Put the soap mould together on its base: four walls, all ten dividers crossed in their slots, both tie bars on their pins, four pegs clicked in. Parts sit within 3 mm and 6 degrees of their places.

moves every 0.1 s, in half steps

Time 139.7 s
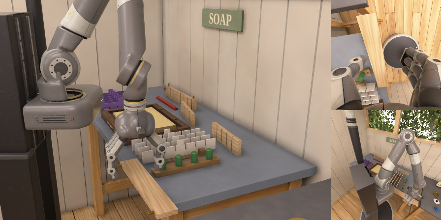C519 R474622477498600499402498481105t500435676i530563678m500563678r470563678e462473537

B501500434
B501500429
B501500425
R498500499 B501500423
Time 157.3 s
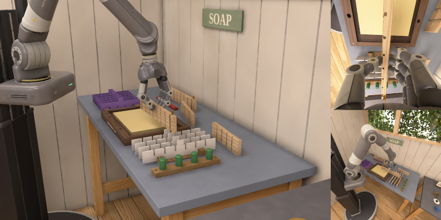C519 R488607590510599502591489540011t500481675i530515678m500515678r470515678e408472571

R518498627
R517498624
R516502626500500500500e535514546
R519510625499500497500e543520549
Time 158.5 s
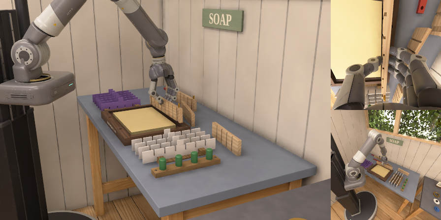C519 R495619643511599502591489540011t500481675i530515678m500515678r470515678e430484597

hold
hold
hold
R499502497499500502500
R499508497
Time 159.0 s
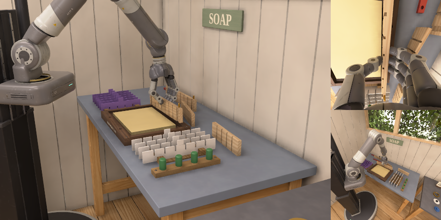C519 R496619643511599501591490540011t500481675i530515678m500515678r470515678e430484597

R498510499497500501500
R497508501
R498508503
R498508503
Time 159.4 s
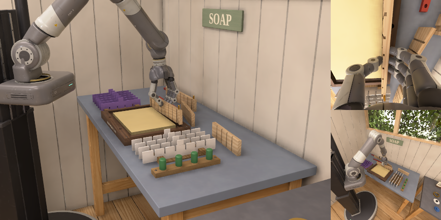C519 R495622643510599500591491540011t500481675i530515678m500515678r470515678e432486598

R497506505
R497504505
R499506502502500501500
R501508498503500502500
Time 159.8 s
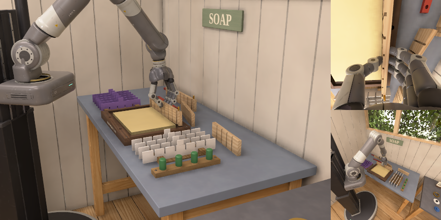C519 R495623644510599500591491540011t500481675i530515678m500515678r470515678e433486599

R499510497505500503500
R500508496
R502504497503500499500
R501502498
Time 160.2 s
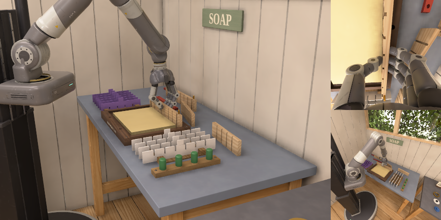C519 R495626643509600503591491540011t500481675i530515678m500515678r470515678e434488597

R498502499
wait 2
Rt500507498i500496499m500496499r500497499
R500498500t500501500i500499500m500499500r500499500
Rt500498500i500502500m500502500r500501500
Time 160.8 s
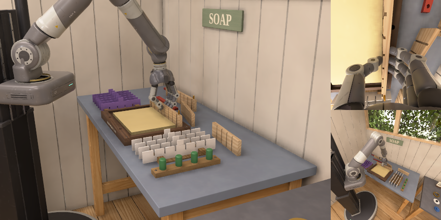C519 R495626643509600503591490540012t500480676i530516678m500516678r470516678e434488596

R500496500t500497500i500503500m500503500r500503500
R500486500t500497500i500504500m500504500r500504500
R501472503t500494500i500507500m500507500r500507500
R504458514t500496500
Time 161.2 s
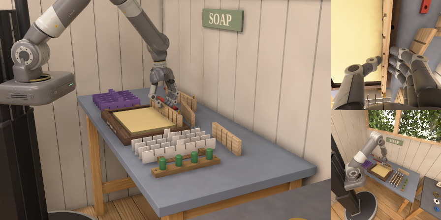C519 R495624643509600503591490540018t500477676i530519678m500519678r470519678e433486596

R509450528
R515464553t500499500i500502500m500502500r500502500
R523482576
R529494596
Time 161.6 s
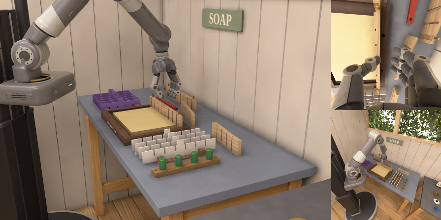C519 R499615655509600503591490540027t500474676i530524678m500524678r470524678e432486601

R531498609500498500500e535544555
R531502613
R532504614
R533506617
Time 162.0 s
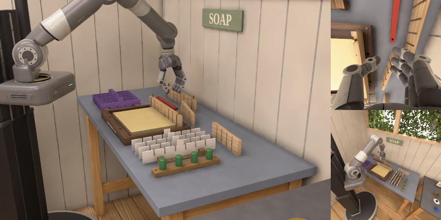C519 R505615676508600503591491540027t500474676i530524678m500524678r470524678e440498616

R532512614502500497500
R533520613
R533524610502498497500
R528526595
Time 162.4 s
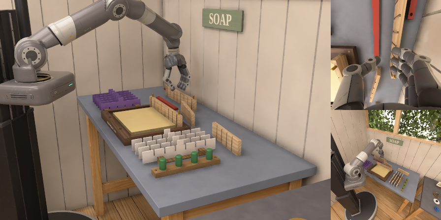C519 R513619705509600504591491541027t500474676i530524678m500524678r470524678e444515634

R522522578
R518514552
R512508530
R506504513
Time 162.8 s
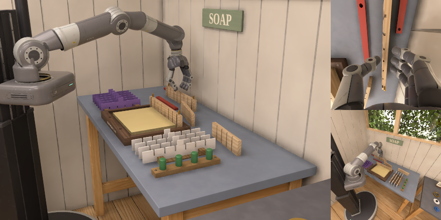C519 R517623718509600504591490541027t500474676i530524678m500524678r470524678e444530646

hold
hold
hold
R498508499
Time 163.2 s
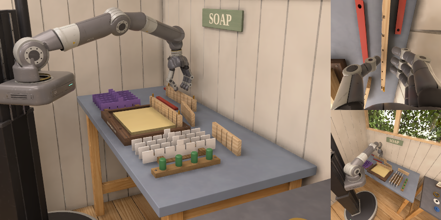C519 R517623718510599504591489541027t500474676i530524678m500524678r470524678e444530646

R498518499
R498534499
R500542500
R500536500
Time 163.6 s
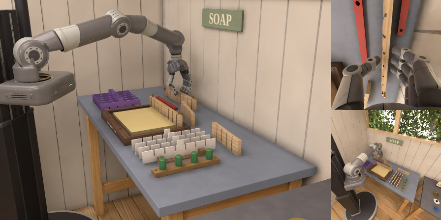C519 R516630718510599504591490541027t500474676i530524678m500524678r470524678e444533647

R500522500
R500510500
R500502500
hold
hold
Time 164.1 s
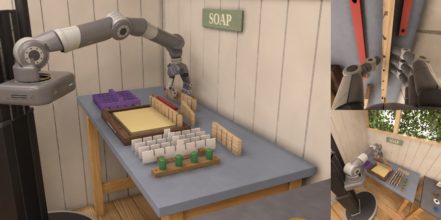C519 R517633718510599504591489541027t500474676i530524678m500524678r470524678e444535647

Rt500506500i500495500m500495500r500495500
hold
Ri500495500m500495500r500495500
Rt500506500i500495500m500495500r500495500
